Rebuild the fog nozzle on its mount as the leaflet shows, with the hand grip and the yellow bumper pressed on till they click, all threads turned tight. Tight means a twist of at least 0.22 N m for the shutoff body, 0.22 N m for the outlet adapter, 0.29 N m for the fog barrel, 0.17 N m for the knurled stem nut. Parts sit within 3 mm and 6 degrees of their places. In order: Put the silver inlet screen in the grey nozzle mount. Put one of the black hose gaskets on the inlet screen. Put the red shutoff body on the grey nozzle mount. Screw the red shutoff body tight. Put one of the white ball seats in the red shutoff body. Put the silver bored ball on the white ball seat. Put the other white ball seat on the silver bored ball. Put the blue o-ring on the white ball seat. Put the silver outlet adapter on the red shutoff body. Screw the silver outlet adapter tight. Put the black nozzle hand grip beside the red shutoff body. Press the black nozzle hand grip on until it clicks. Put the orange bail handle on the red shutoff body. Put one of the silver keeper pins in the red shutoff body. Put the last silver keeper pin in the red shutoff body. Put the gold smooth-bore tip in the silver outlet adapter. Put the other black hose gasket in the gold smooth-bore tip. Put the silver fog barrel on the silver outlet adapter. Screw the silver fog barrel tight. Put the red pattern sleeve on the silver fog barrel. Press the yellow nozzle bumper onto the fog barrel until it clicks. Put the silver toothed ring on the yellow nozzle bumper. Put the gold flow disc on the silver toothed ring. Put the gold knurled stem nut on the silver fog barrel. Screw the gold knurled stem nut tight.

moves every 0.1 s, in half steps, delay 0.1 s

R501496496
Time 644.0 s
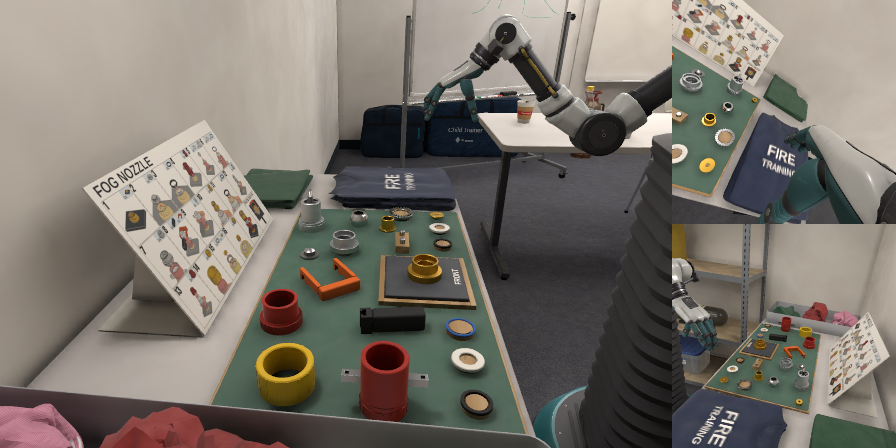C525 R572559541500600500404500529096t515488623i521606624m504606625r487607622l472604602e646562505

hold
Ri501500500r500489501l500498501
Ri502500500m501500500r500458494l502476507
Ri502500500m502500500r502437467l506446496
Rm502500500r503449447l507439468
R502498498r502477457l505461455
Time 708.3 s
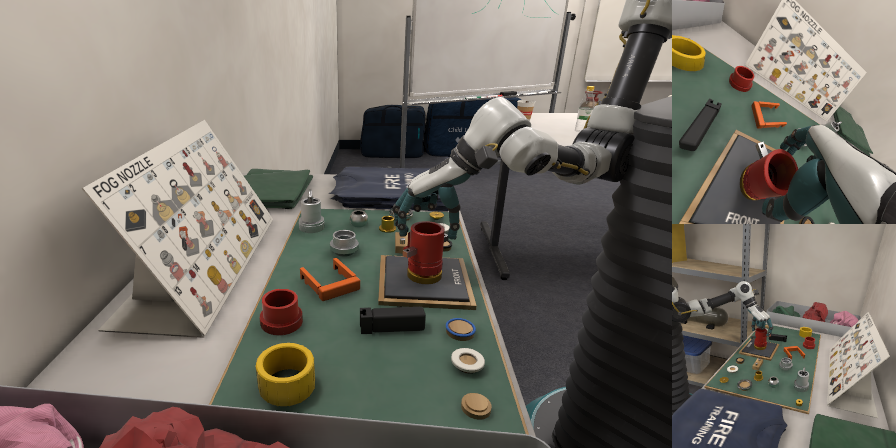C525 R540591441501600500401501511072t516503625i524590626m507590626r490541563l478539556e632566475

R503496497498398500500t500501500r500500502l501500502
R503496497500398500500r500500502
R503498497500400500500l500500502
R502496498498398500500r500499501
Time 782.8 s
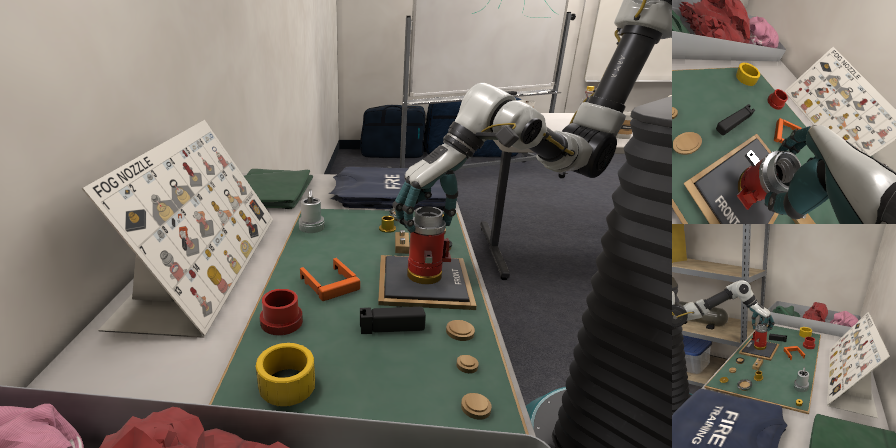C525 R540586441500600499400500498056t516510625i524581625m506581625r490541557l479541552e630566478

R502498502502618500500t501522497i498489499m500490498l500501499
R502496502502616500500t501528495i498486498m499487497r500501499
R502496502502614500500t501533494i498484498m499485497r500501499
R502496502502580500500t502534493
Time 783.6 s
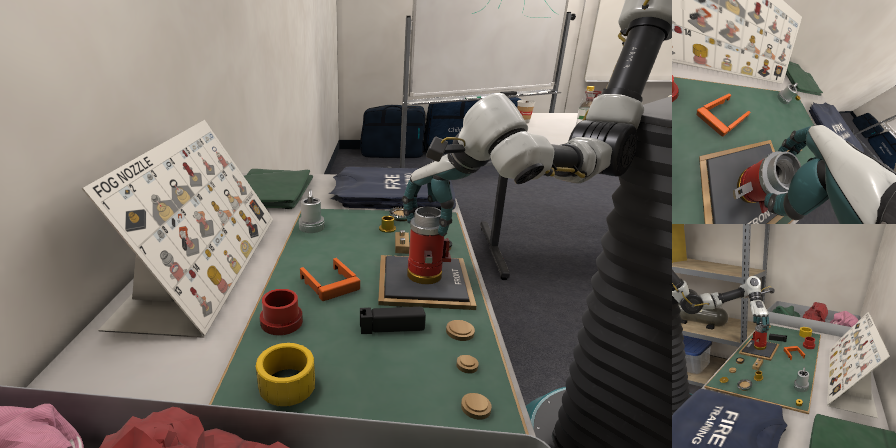C525 R540586441499600500442500582055t516510624i524580625m506580625r490543556l478542551e623558459

Rt501523497i499490499m500491498
R502496502500496498500t500510500i499496500m500496500
R502496500500492500500t500499500i500501500m500501500
R502496500500490500500t500498500i500503500m500503500
R504496501500488500500t500497500i500505500m500505500
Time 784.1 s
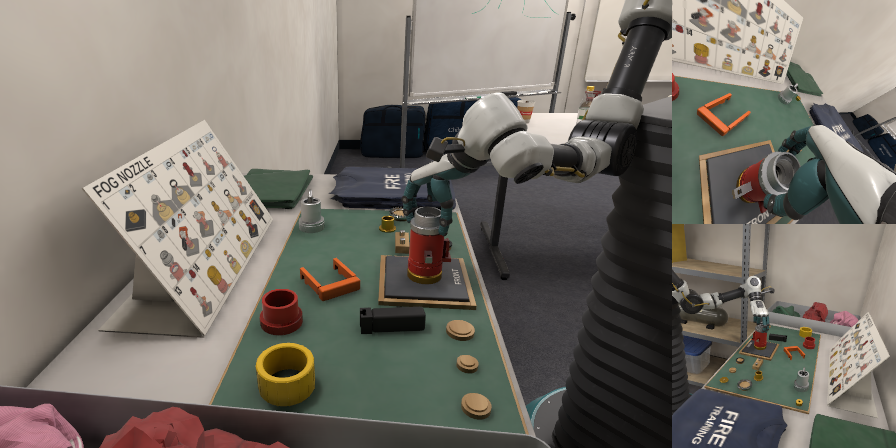C525 R540586441500600500440499580059t516507625i524581625m506581625r490543556l478542551e624558459

R502496500498460500500t499494500i500509500m500509500r500500503l500499501
R502498498498424500500i500507500r500499504l501498505
R502498498500400500500t499498500i500504500r500498507l500499504
R502496498500394500500t499501500l500499503
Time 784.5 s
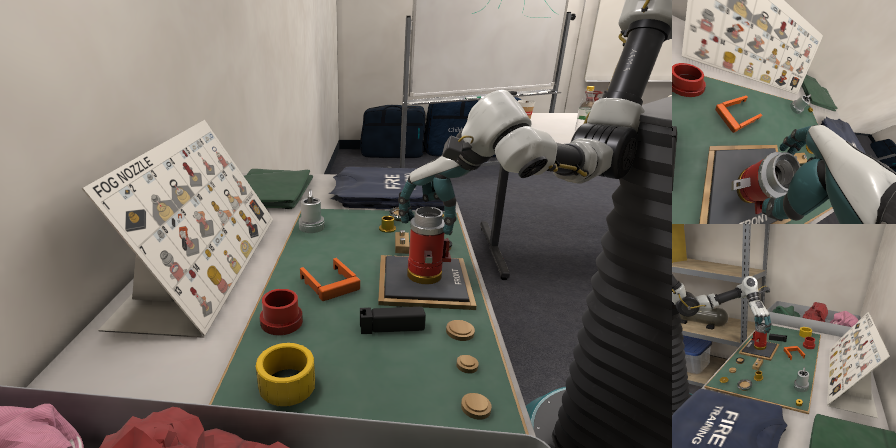C525 R540586441500600500416501554073t515502625i524590626m506589625r490542559l479540554e629563467

R502496498500394502500r500500503l500500502
R503496497500394502500t500502500r500500502
R503496497500394500500r500500502l500500502
R501496496498394500500
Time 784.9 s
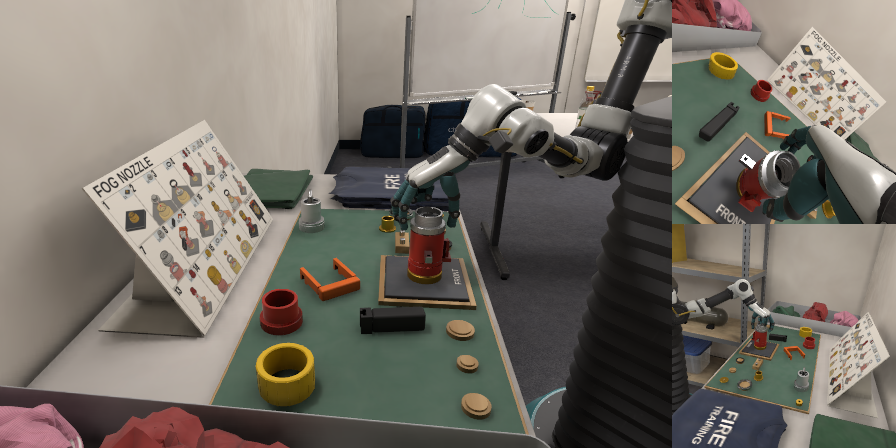C525 R540586441500600501402500482072t515503625i524590626m506590625r490541564l478540557e629566484

R503496497498394500500r500500502l500500502
R504498499498394500500
R504496499498396498500l501500501
R502496498498394498500t500503500i499497500m500496500l501499501
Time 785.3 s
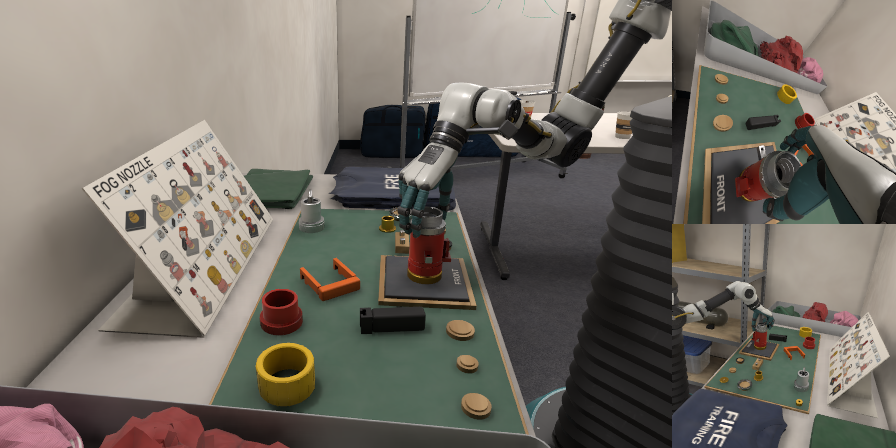C525 R540586441499600501440500420071t515504625i524590626m506590625r490541566l478540559e616560502

R503496497498394498500t500504500i499498500
R502496498498398500500t500511500i499495500m500494499r500500499l500500499
R502494498498430500500t500504500i500493500m500495500r500499500l500501500
R502494498498472498500t500498500i500496500m500495500l500500501
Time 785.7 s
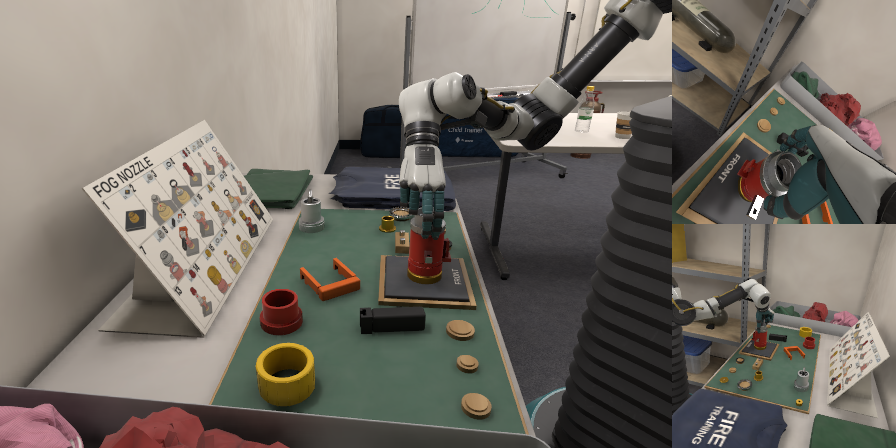C525 R540587441499600500507500400061t516509625i523586626m506585625r490541566l479539559e604553500

R502496498500502498500i501496500m500495501l500500501
R502496500500512500500t499505500i500498500m500498500
R502496500500540500500t500520498i499491499m500492498r500501498l500500498
R500498502502576500500t502533494i499486498m500486496r500500497l501500497
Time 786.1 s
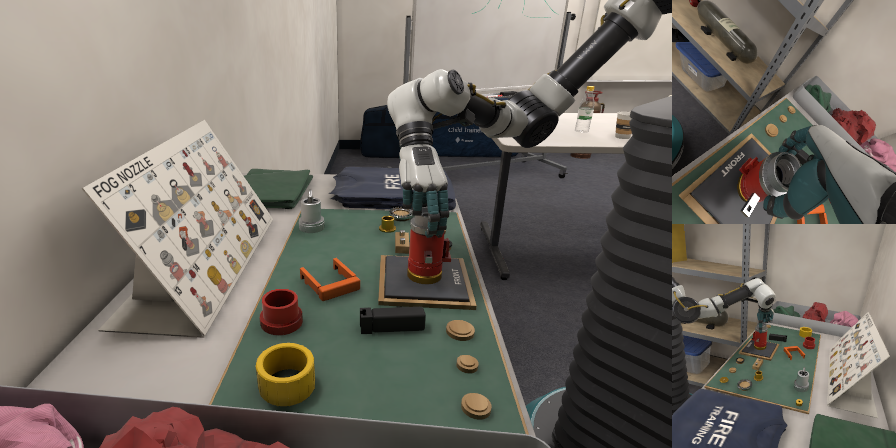C525 R540586440500600500506500400058t515508625i524582626m506582626r490540566l479539560e606554502

R502498500500600500500t503536492i499483497m500483495r500500497
R502496500500606500500t503537491i498480497m500480495r500500497l501501497
R500496498500604500500r500500497
R500498500502606500500t503533493i498481497m499481495r500500497l500500498
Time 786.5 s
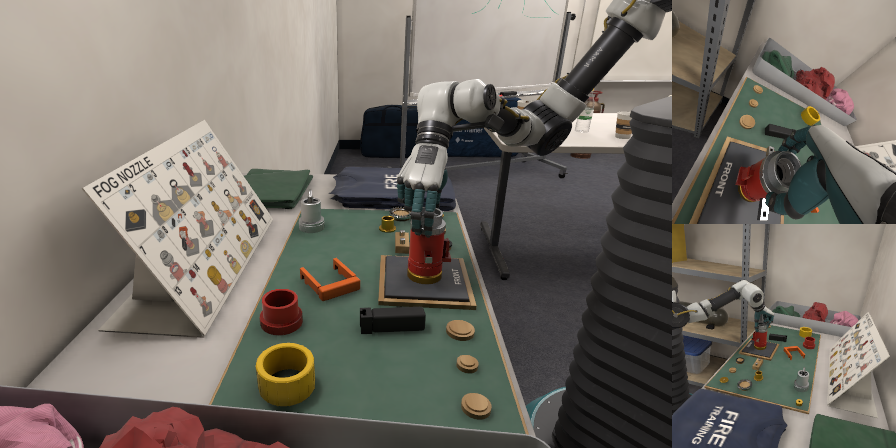C525 R540586441501600499442500419055t515511624i524581625m507581625r490540562l479540556e619562500

R500498500502606500500t502530494i498484498m499484497r500500497l500500498
R502498500502608500500t501526496i498487498m499487497l500500498
R502498502502606500500t501520497i499490499m500490498r500501497l500501498
R502498502502606500500t501516498i499492499m500492498l500501498
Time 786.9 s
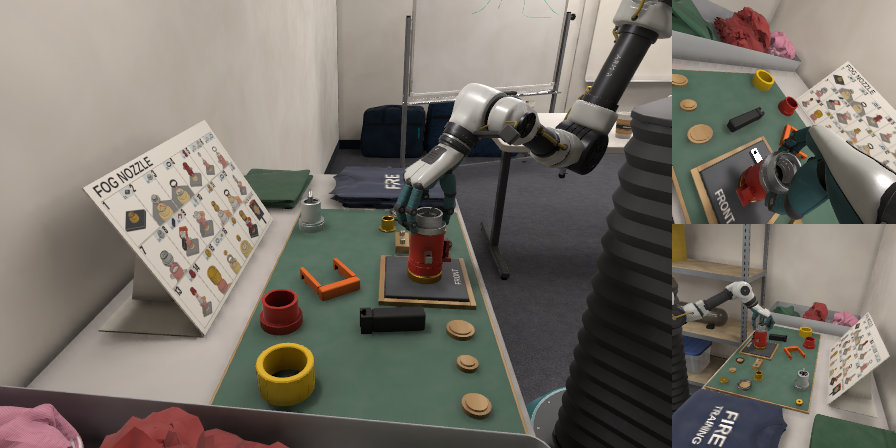C525 R540586441500600499402500479055t516511625i524581625m506581625r491540559l479540554e630566481

R502498502502606500500t500515498m500491498l500501498
R502498502502606498500t500518498i499490499m500490498r499501499
R502498502502606498500t501527496i498487498m500486497l500501499
R503496503502602500500t502533494i498484498m499484496r499501499
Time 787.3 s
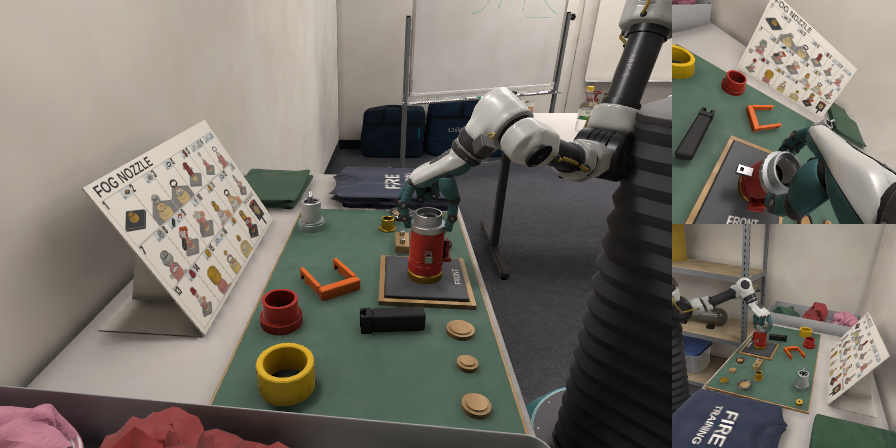C525 R540587441500600499414501551056t515509624i524580625m507581625r490541557l478541551e627562464

R503496503502572500500t504534493m499483496r500501499
Rt504534494r500502499
R505496503500508500500t508532495i498487498m499485497
R505496503500502500500t509529495i498488498m499486497
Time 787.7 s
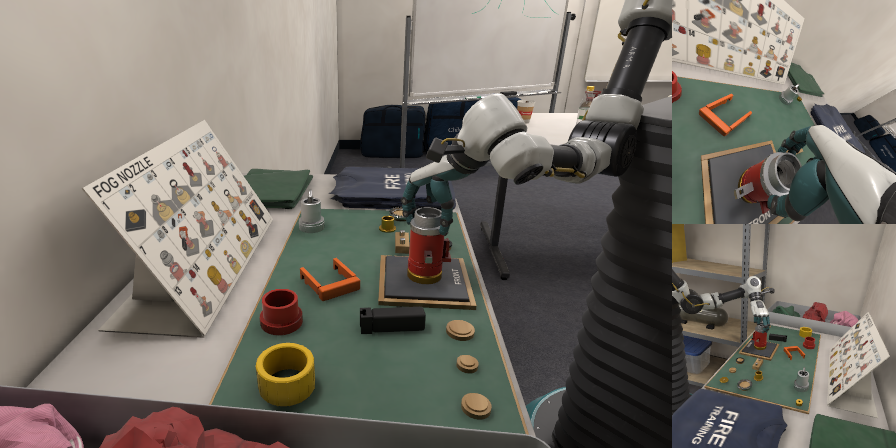C525 R540587441500600500441500581055t511510624i525579625m507580625r490543556l478542551e623558459

R505496503t509526497i498490499m499488498
Rt507521498i498492499m499491498
R503496503500498500500t503509500i499497500m499496500
R503498503500496500500t499499500i500501500m500501500
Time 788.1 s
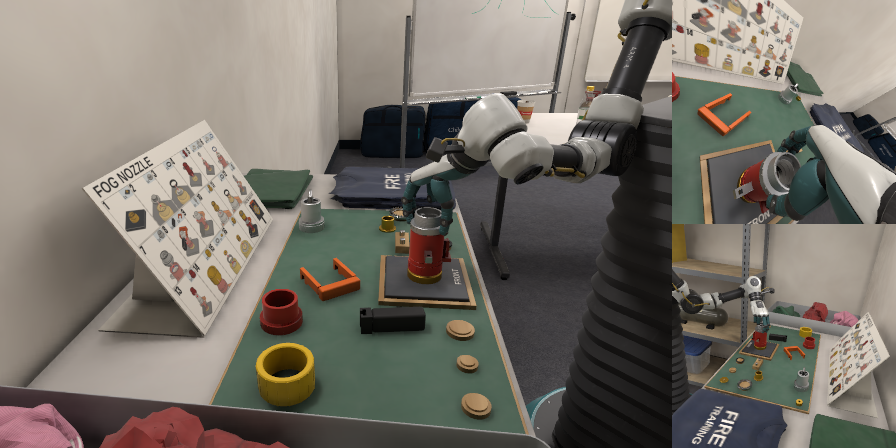C525 R540587441500600500442500581056t513509624i525579625m507581625r490543556l478542551e623558459

R504498501500492500500t499498500i500502500m500503500
R502498500498488500500t499496500i500504500m500505500
R502498498498464500500t500493500i499511500m500508500r500498504l501498502
R500496498500432500500t502495500i499509500r500499503l500499502
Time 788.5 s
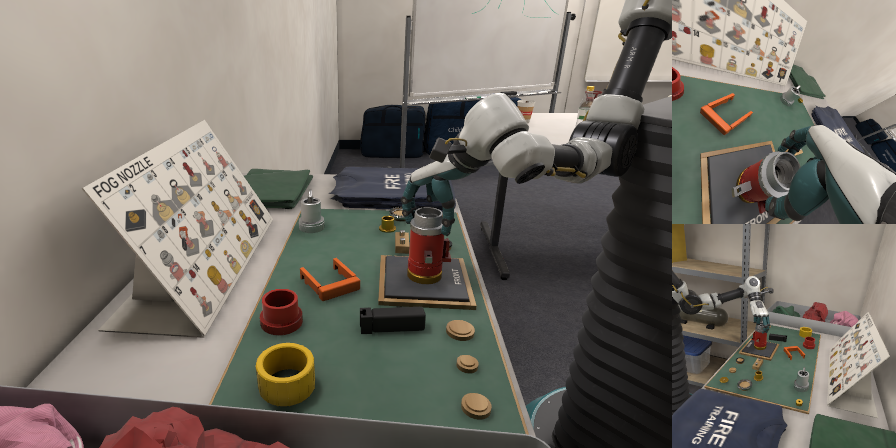C525 R540587442500600500436500577064t512505624i526583626m507585626r490543556l478542551e625560461

R502496498500412500500t502499500i499505500r500498507l501498506
R502496498500406502500t502502500r500500504l500500504
R502496498498406502500i499500500m499500500r500500504l500499502
R502496498500406500500r500500502l500500502
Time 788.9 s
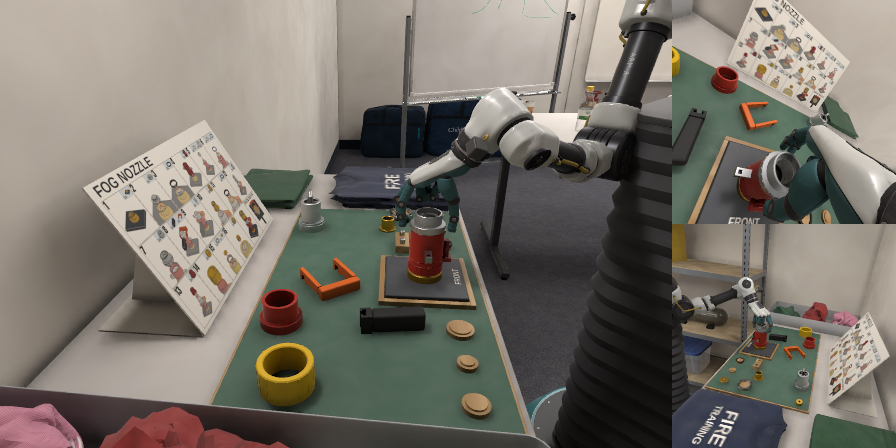C525 R540587441500600500404500527072t514503624i524590626m507590626r490541562l479540556e631565472

R502496498500404500500r500500502
R502496498498406500500t500503500i500497500m500496500r500499503l501499503
R502496498498406500500t500512500i500489500m500489500r500499502
R503496497498408500500t500502500i500500499m500499500
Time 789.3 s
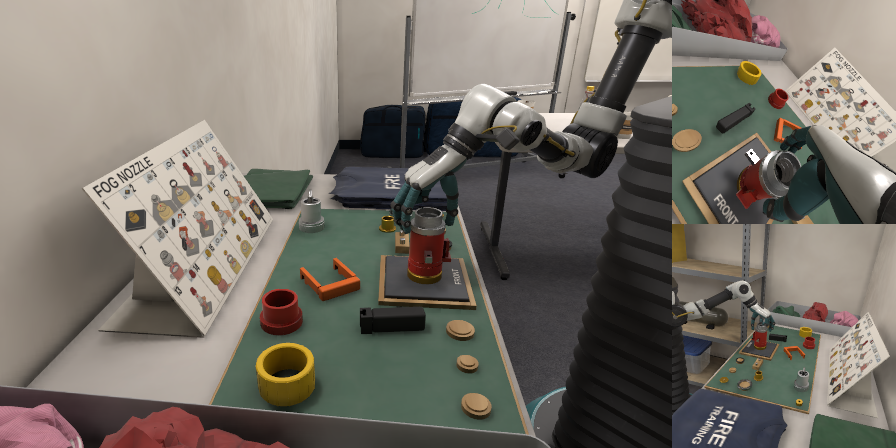C525 R540587441500600500408500461068t515505624i524588626m506587626r490541566l479539559e626565490

R503496497498438500500t501512500i500495500m500495499r500500499l500500499
R502496498498478500500t501525496i499490499m500489497r500500497l500500498
R502496498500502500500t502537492i499481499m500482496l501500497
R501496496500512500500i499484498r500500497
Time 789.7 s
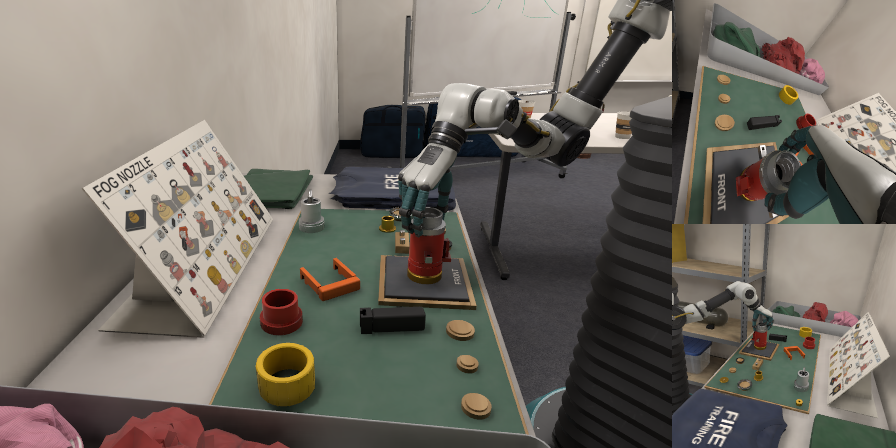C525 R540587441500600500427500432056t516512624i524583625m506583625r490540564l479539558e622564497

R498496498500536500500t502537491i498481498m500480496r500500497l501501497
R498496500500564500500i498482497r500500497
R498496500500584500500t506535492i498484498m499481496r500500497l500500498
R498498502502588500500t513530494i497488498m498484496r500500497l500500498
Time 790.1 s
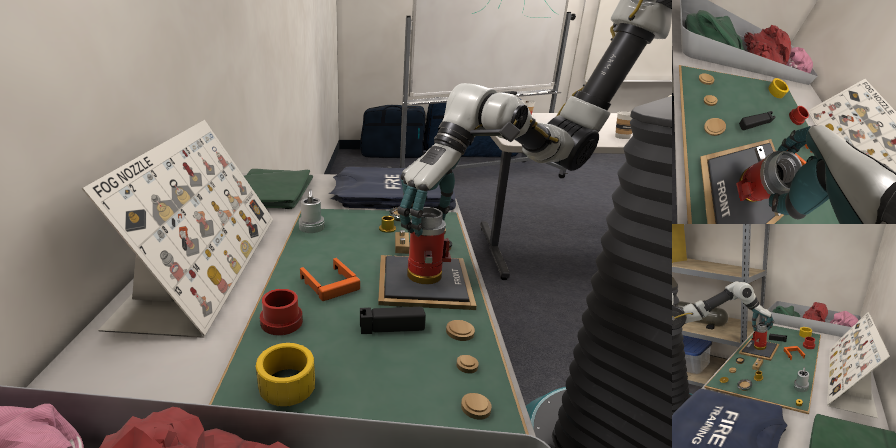C525 R540587441500600499410500456054t506513624i526581625m507582625r490540561l479540555e627566487

R500496502502564500500t518522497i496491499m498489498l500500498
R502496498500532500500t520515499i496494499m498493498r500501497l500501498
Rt517510500i497495500m499496500
R502496490500504500500t514507500i498496500m500499500l500501499
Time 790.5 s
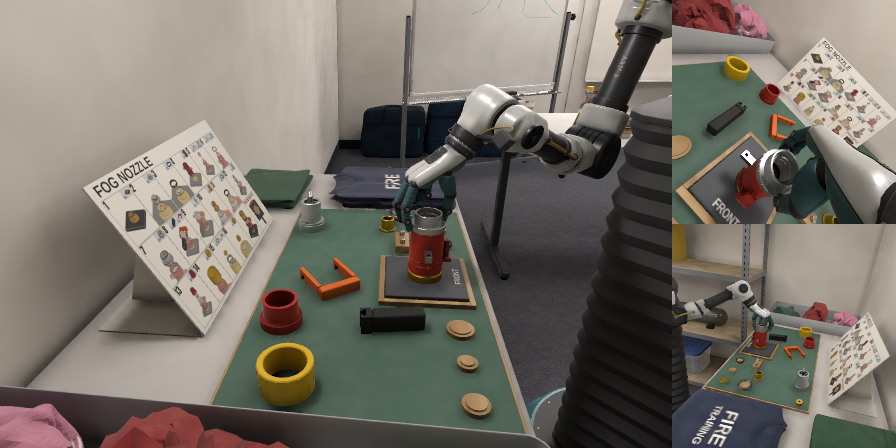C525 R540587443500600500401500490051t506514624i524582625m506579625r490541557l479540552e630566481

R503496488t512505500i499497500m500500501r499502499l500501500
Rt512508500i499495499m500499499r499502500
Rt514516499i499492499m500495499
R501498494498514500500t513526496i499487498m500490497r500500501
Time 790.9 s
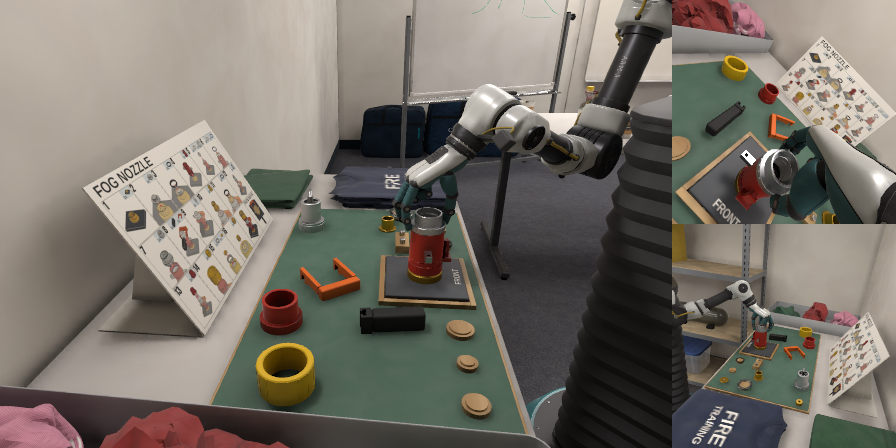C525 R540587442500600500400500490056t513511624i523583625m505580625r490543557l478541552e630566480

R502496498498528500500t510537491i499482497m500485496
R502496498500526500500i499483498r500500499
R501496496500516500500t511535492i498482498m500485497l500501499
Rt513531494i497484498m500487497
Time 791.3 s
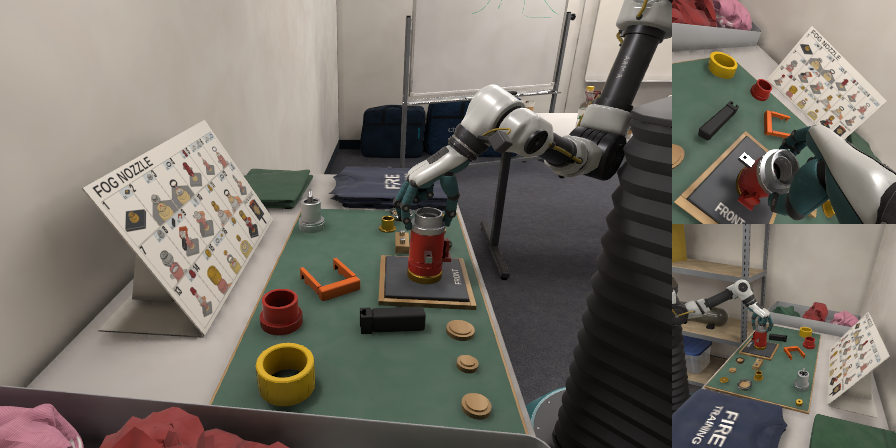C525 R540587442500600500400500503053t511513624i525582625m505580625r490542557l478541552e631566477

Rt514527496i496486499m500489498r500501499
Rt512519498i497490499m500493499
Rt505508500i499496500m500497500
Rt499500500i501500500m500501500r500499500
Rt500498500i501503500m500503500
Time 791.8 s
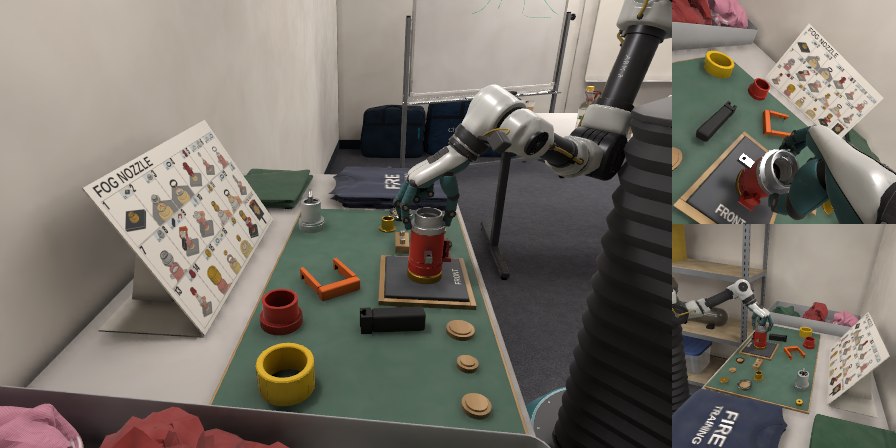C525 R540586442500600500400500504055t511511624i525582625m505580625r490543556l478542551e631566477

Rt501496500i500505500m500505500
R502498498t503489500i499512500m501512500r500500503l500500502
Rt505490500i499507500m501509500r500499504l501498505
Rt504496500i499502500m501505500r500497505l501497505
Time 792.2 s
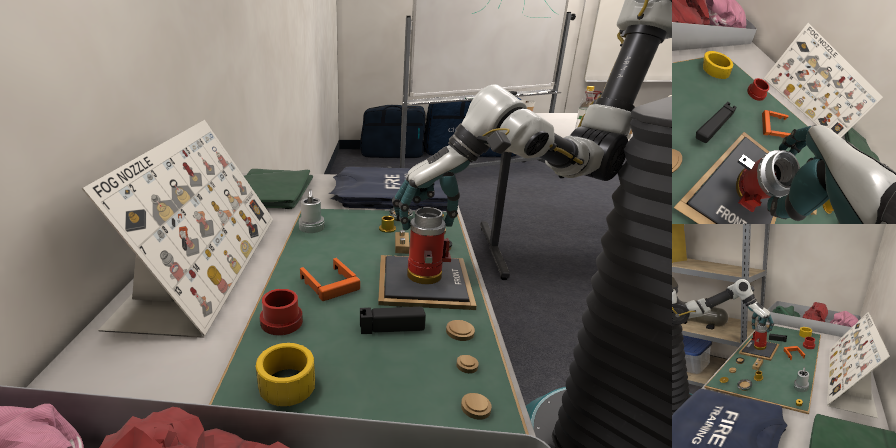C525 R540587442500600500400500505072t512503624i525591626m505589625r490542558l478542552e631566476

R502496500r500499505l501498505
R504478501500498500500t501502500r500499504l500500503
R504454501500494500500t500504500i500497500m500496500r500500504l500500503
R504426499500488500500t500513500i500489500m500488500
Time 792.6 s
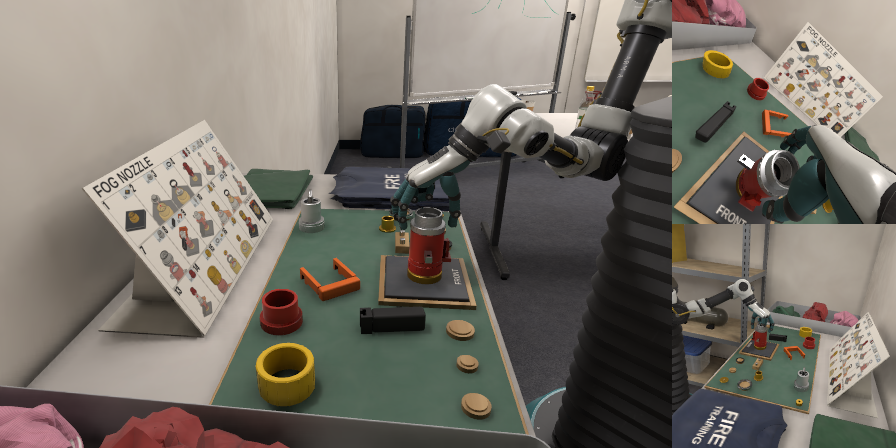C525 R540584442500600500400500504074t515502624i524591626m506591625r490540564l479540558e630566476

R503408497500480500500t500513500i500489500m500488500
R502400492500470500500t500512500i500489500m500493500
R499404485500464500500t500503500i500495500m500495500
R498424479500460500500t500502500i500497500
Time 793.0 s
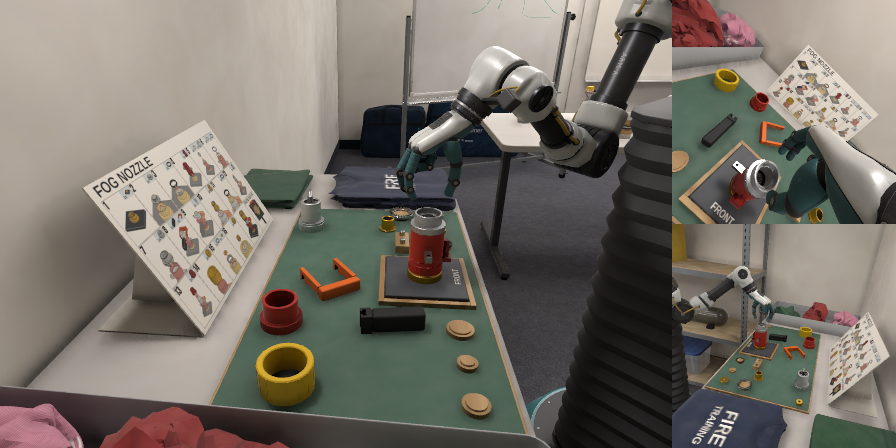C525 R540566441500600500401500488048t515516624i524578626m506579625r490540566l479539559e621562475

R500450473500460500500t501505499i499496499m500496499
R498476469500460500500t500501500i500499500m501499500
R497496465500460500500t500501500
R498516463500462500500
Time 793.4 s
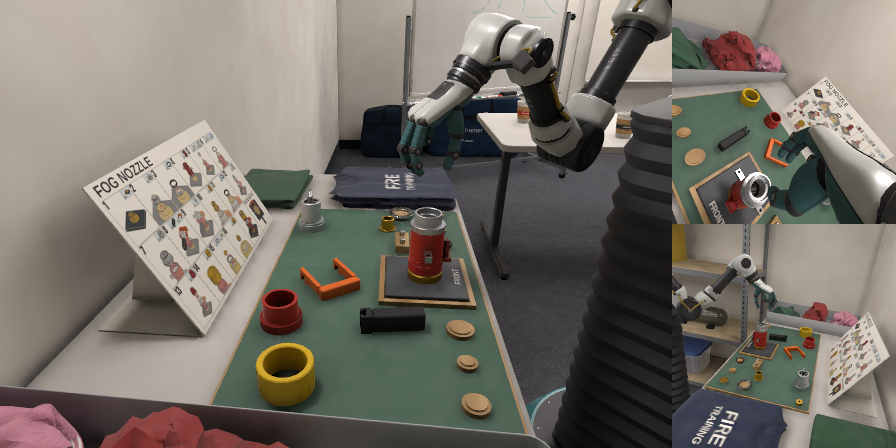C525 R539558436500600500408500461042t515518624i524575625m506576625r490540566l479539559e615559475

R499532459500462500500
R497546456498460500500
R497552456498460500500
R497556458500460500500
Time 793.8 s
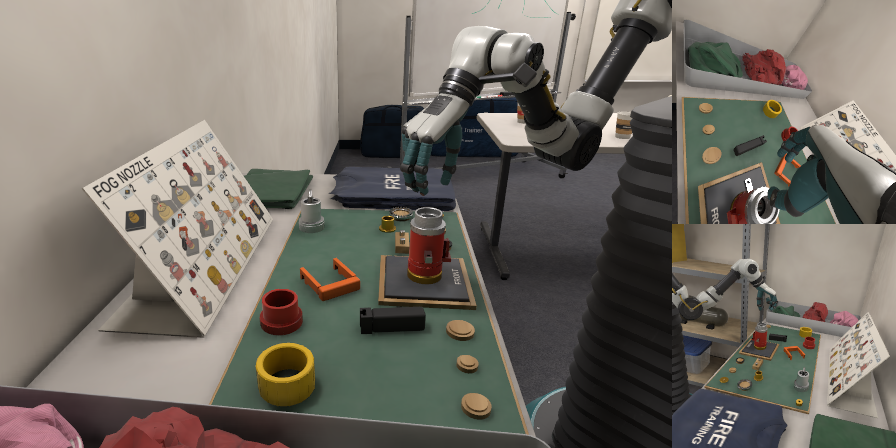C525 R538566427501600500423500437043t515518624i524576626m507576625r490540566l479539559e615559475

R497556458500462502500
R497552458498462502500
R499544459498462502500
R498532463500460500500
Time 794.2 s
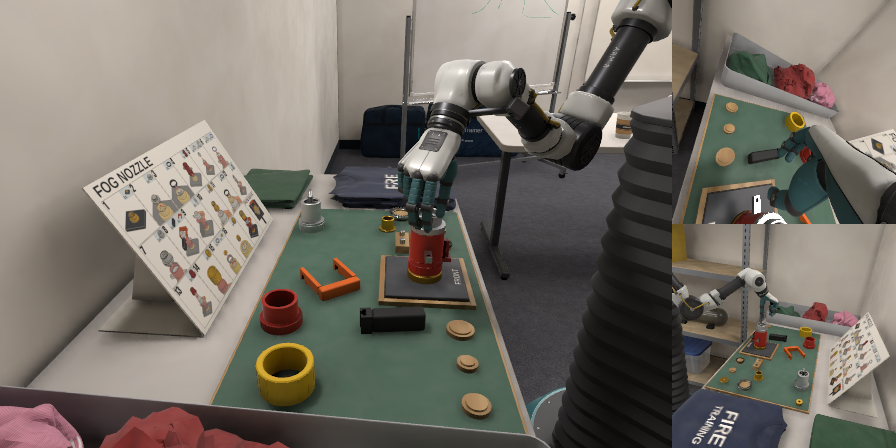C525 R537578419500600500443500418043t515518624i524576626m507576625r490540566l479539559e614558473

R497522465500460500500
R499510477500474500500
R502502490498490502500
hold
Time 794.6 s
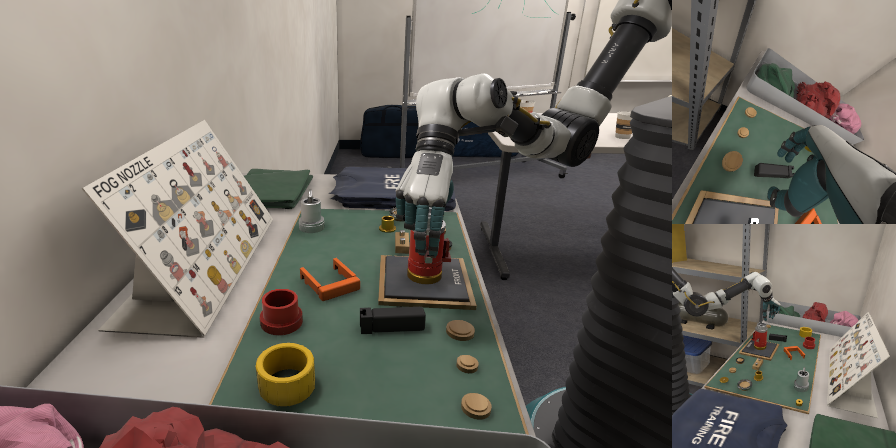C525 R536582413501600500463501407043t515518624i524576626m507576625r490540566l479539559e611556470

R504496501500500500500
hold
hold
hold
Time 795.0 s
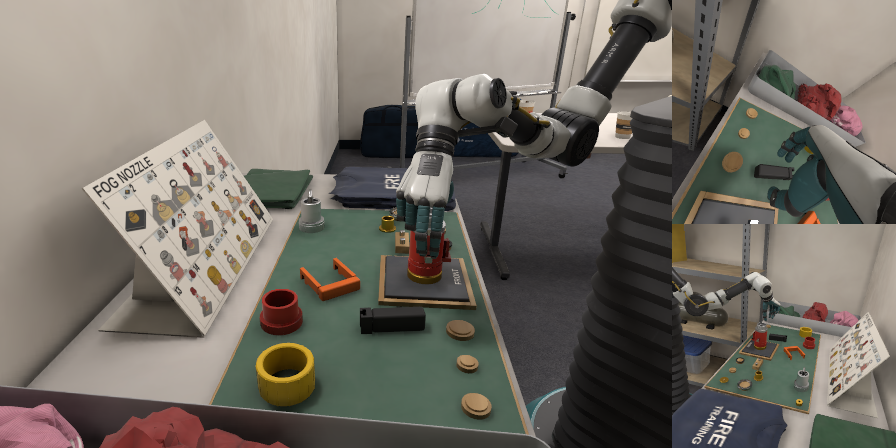C525 R536582413500600500463500407043t515518624i524576626m507576625r490540566l479539559e611556471

hold
B502498500
B509491499
B519482499
B526475498
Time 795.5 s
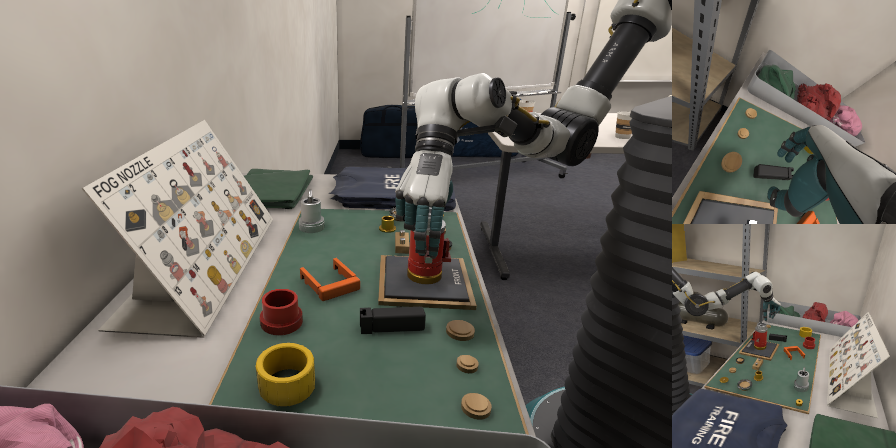C525 R535581413500600500463500407043t515518624i524576626m507576625r490540566l479539559e606556471

B525476498
B516485499
hold
hold
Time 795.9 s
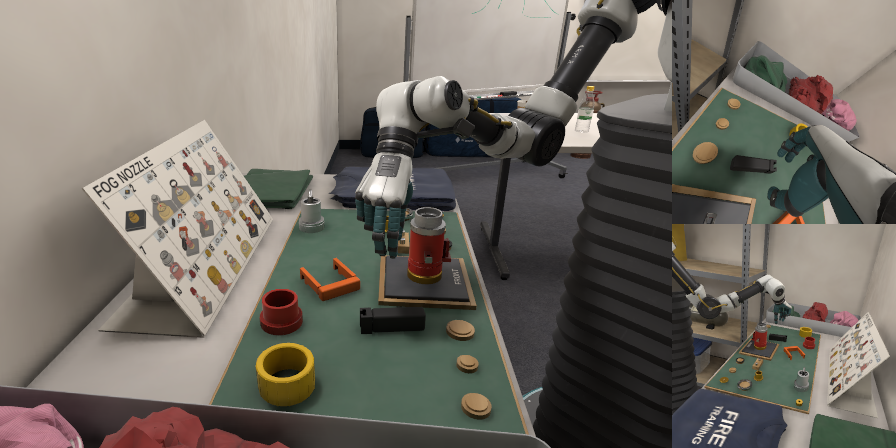C525 R518584416502600500462501407043t515518624i524576626m507576625r490540566l479539559e596556472

hold
hold
hold
hold
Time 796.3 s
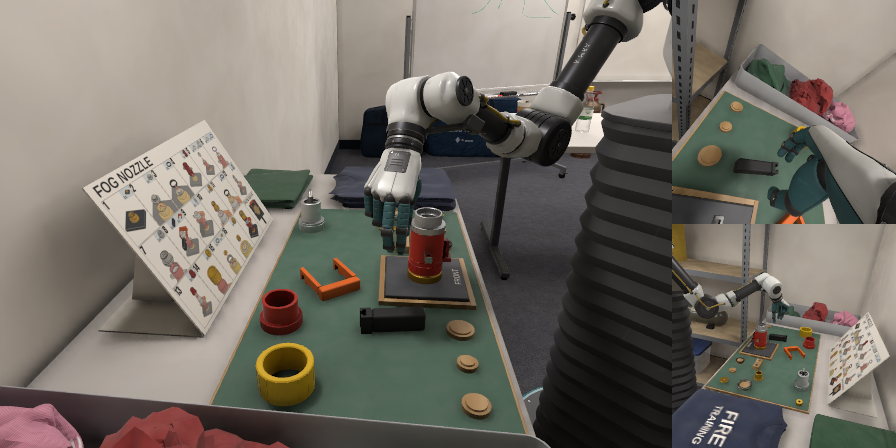C525 R524581415500600500462500407043t515518624i524576626m507576625r490540566l479539559e597556472

hold
hold
hold
hold
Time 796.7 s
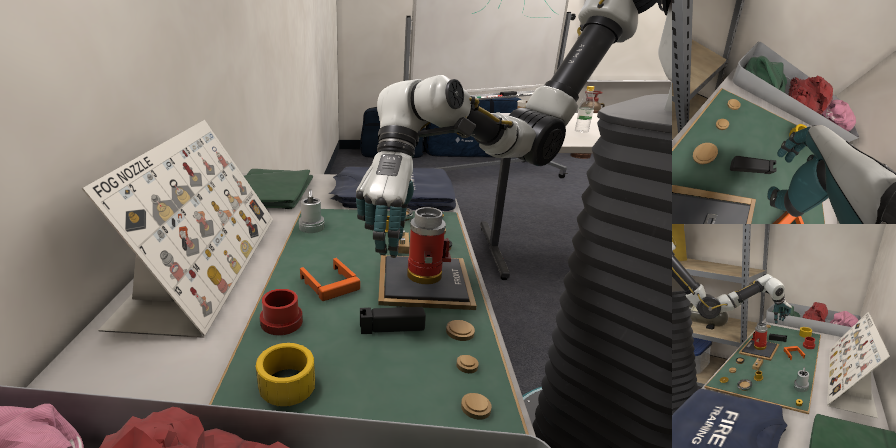C525 R521582415501600500462500407043t515518624i524576626m507576625r490540566l479539559e596556472

R503510486500488500500
R499528475500474500500
R497548467500466500500
R499562465500466502500
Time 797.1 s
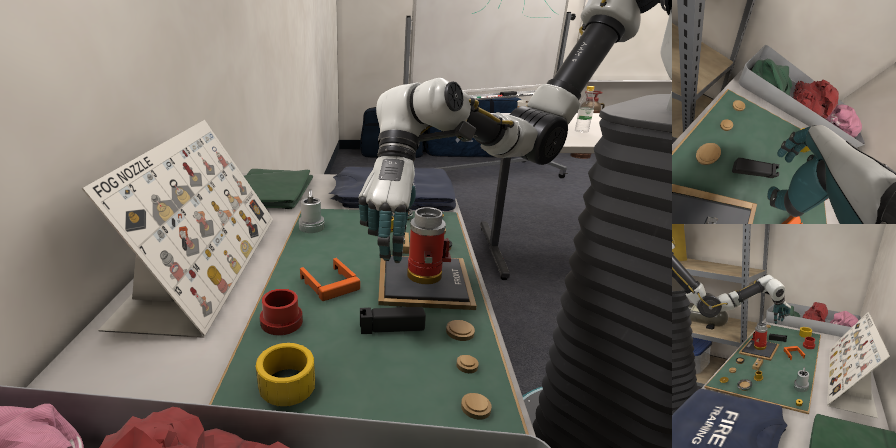C525 R522586412501600500473500404043t515518624i524576626m507576625r490540566l479539559e594553469

R503566468500470502500
R503562474500472502500
R501550484500474502500
R502540492500478502500
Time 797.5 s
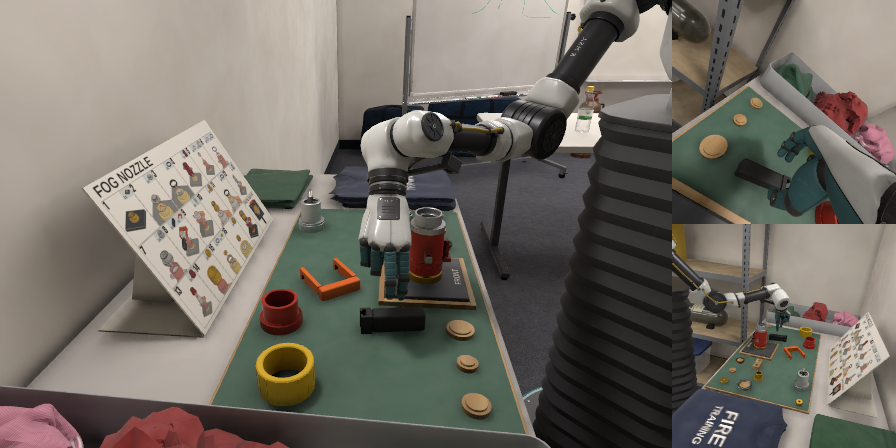C525 R521600406500600500495500400043t515518624i524576626m507576625r490540566l479539559e590548464

R503520497
R502506498500496500500
hold
R504494501
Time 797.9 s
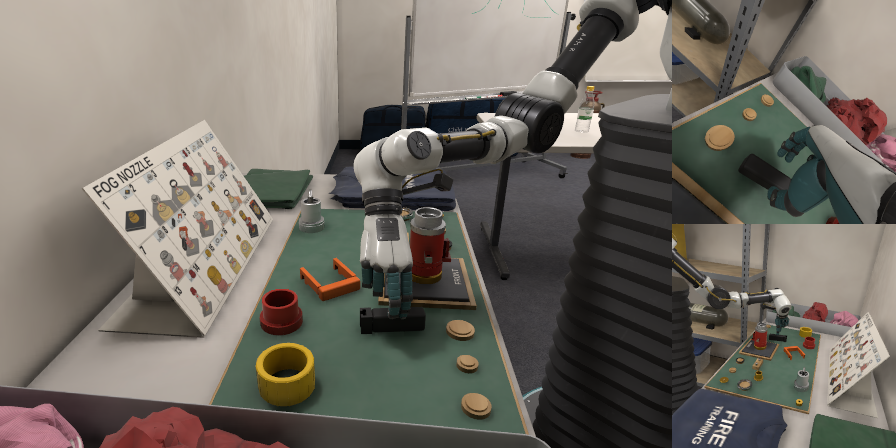C525 R521604405500600500503500400043t515518624i524576626m507576625r490540566l479539559e589546463

hold
hold
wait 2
R500496500
hold
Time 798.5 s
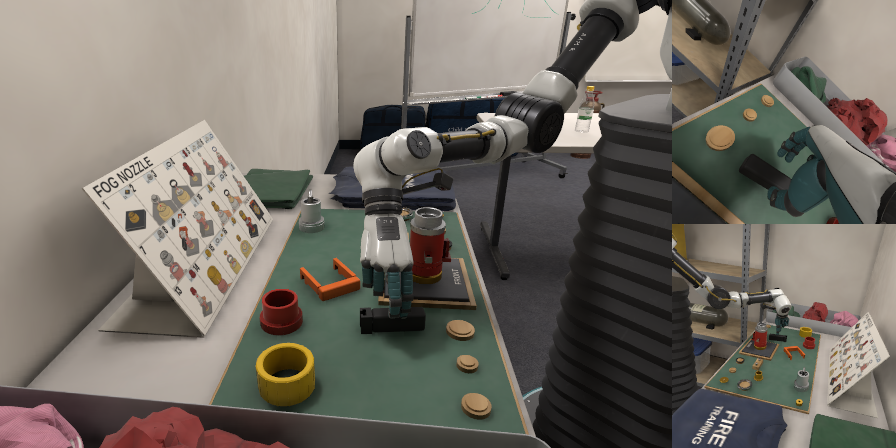C525 R521604405500600500503500400043t515518624i524576626m507576625r490540566l479539559e589546463

hold
hold
R502516500
R502534500
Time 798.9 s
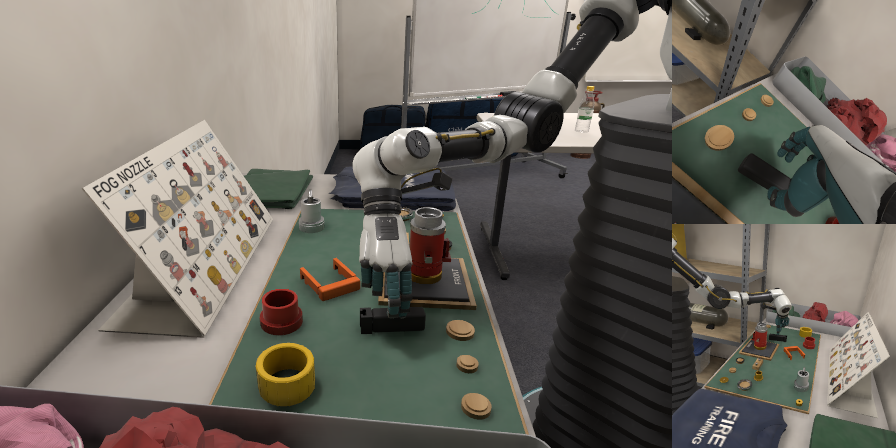C525 R521604405500600500503500400043t515518624i524576626m507576625r490540566l479539559e588546463

R502540500
R502530500
R502514500
hold
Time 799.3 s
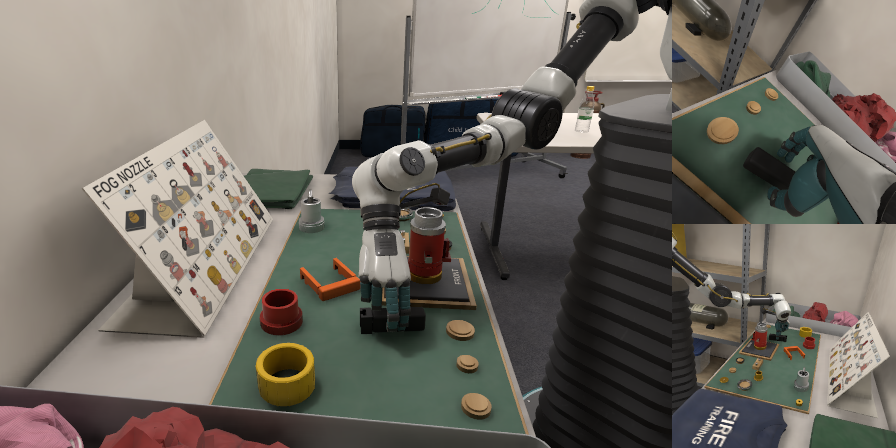C525 R521612405500600500503500400043t515518624i524576626m507576625r490540566l479539559e587544461

hold
Rt500505500i500494500m500495500
R504498499
Ri500494500m500495500
Rt500504500i500494500m500495500
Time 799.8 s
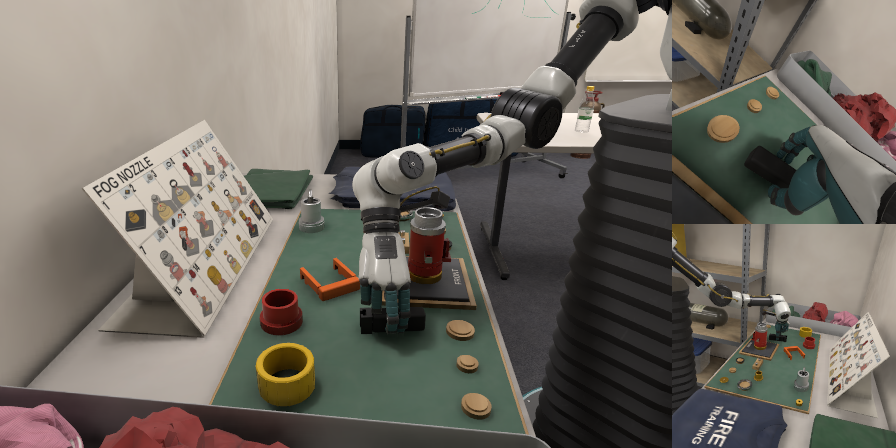C525 R521613405500600500503500400034t515522624i524571626m507572625r490540566l479539559e587544461

Ri500494500m500495500
Rt500503500i500494500m500495500
Rt500504500i500494500m500495500
Rt500499500i500498499m500495500
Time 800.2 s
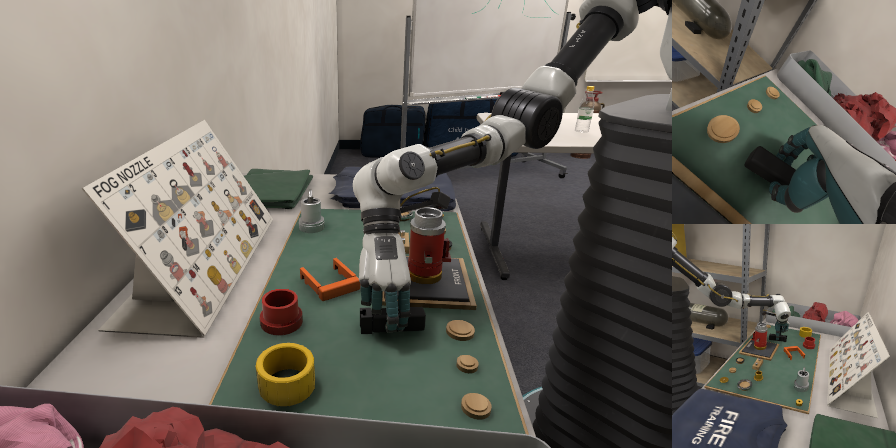C525 R521613405500600500503500400026t515524624i524564626m507566625r490540566l479539559e587544461

Rm500495500
Rt501509498i499494498m499497498
Rt502524494i498488497m499493496r500501498l500500498
Rt503535487i497483494m499488493r500500497l501500497
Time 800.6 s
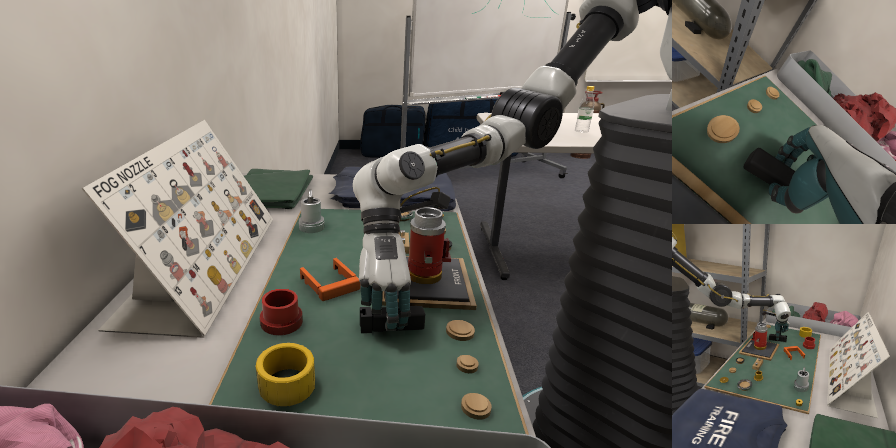C525 R521613405500600500503500400023t515524624i524562625m506563625r490540566l479539559e587544461

R502496500t504536486i497481493m499485493r500500497
Rr500500497l501501497
Rr500500497
Rr500500497l500500498
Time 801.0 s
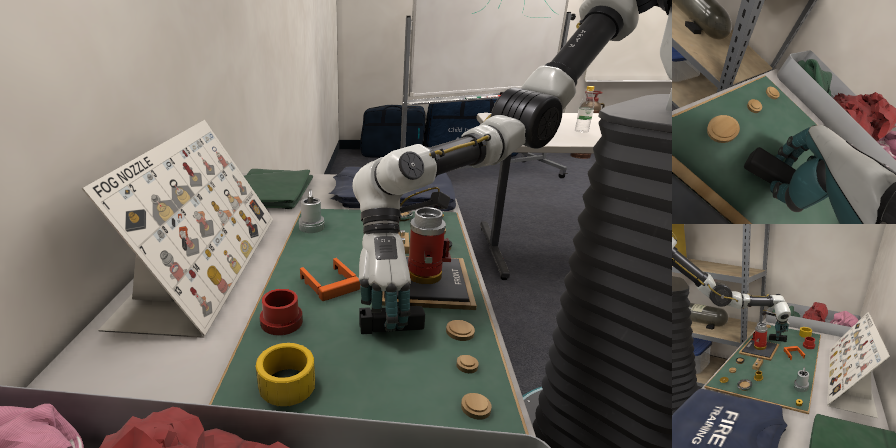C525 R521613405500600500503500400021t515526624i525562625m506563625r490540562l479540556e587544461

Rr500500497l500500498
R504494501
R504480501i496480492r500501497l500501498
R505466503
